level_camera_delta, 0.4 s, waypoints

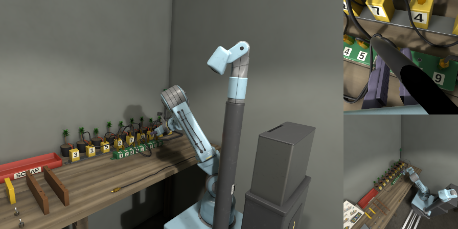R -94 409 1224, -82 49 30, 34 -1 94, 13. Base. Camera 510, 1 23 97, 100 -5 0

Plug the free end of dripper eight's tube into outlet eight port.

R503522528500500500487 B500500500
